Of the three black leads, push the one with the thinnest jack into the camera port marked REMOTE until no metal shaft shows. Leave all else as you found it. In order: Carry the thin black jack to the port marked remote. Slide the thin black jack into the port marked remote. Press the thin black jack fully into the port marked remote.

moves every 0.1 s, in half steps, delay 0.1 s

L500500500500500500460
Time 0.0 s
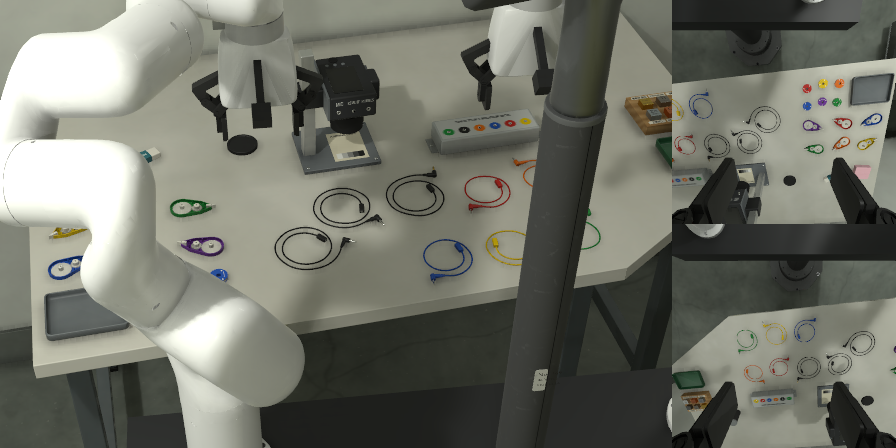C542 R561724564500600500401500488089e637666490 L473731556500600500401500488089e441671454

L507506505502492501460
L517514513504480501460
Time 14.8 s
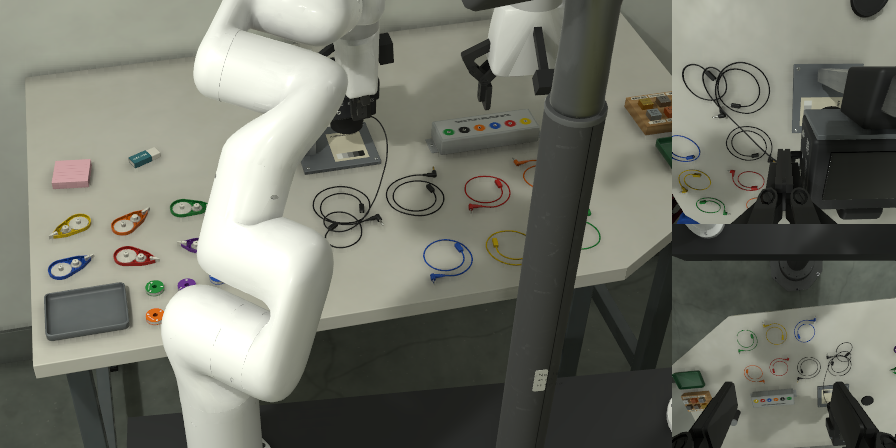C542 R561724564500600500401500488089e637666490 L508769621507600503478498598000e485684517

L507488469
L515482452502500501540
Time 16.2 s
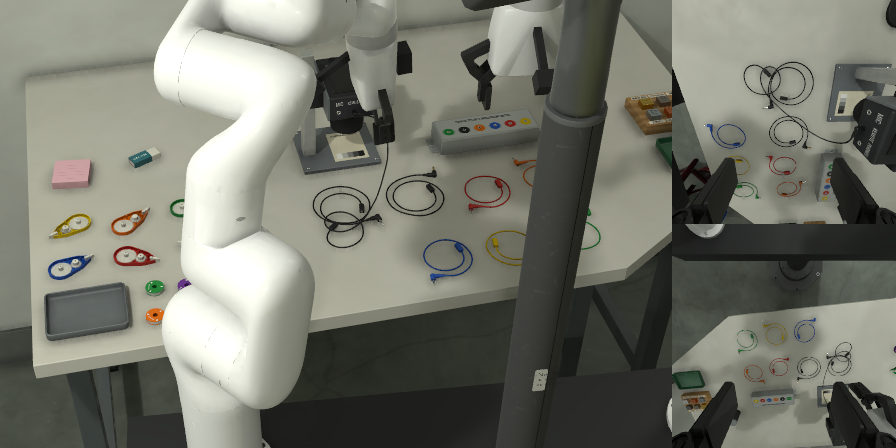C542 R561724564500600500401500488089e637666490 L514757598507600505478496597089e477671496

hold
hold
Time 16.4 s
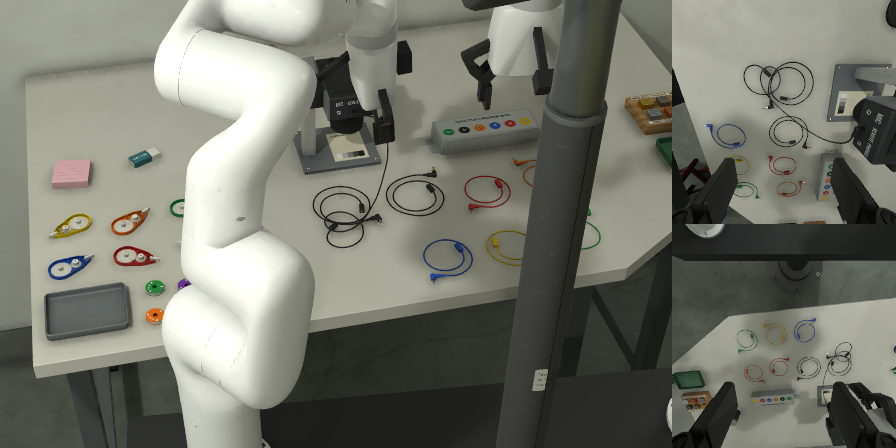C542 R561724564500600500401500488089e637666490 L514757598506600505478496597089e477671496

hold
hold
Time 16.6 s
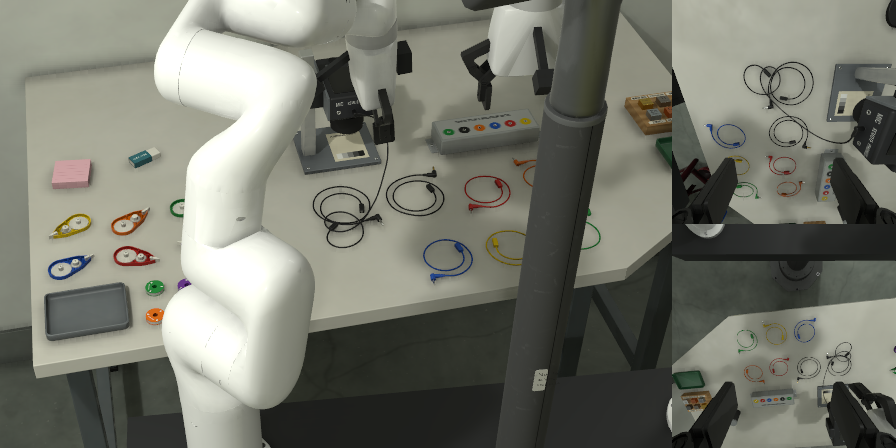C542 R561724564500600500401500488089e637666490 L514757598506600505478496597089e477671496

hold
hold
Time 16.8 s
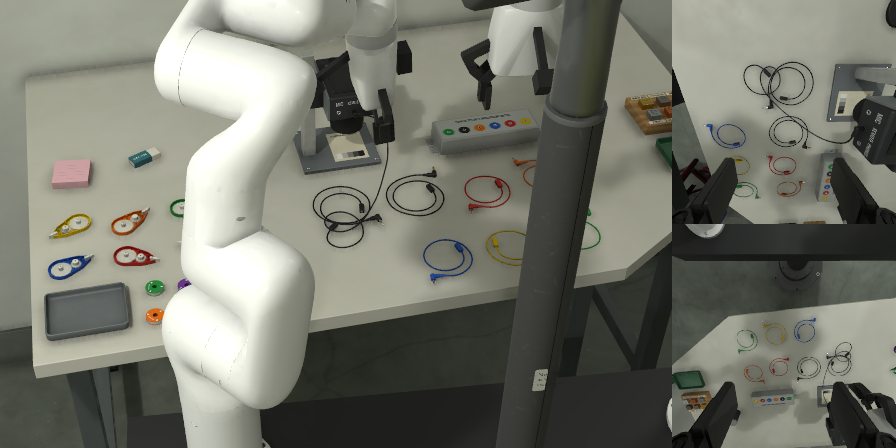C542 R561724564500600500401500488089e637666490 L514757598506600505478496597089e477671496

done
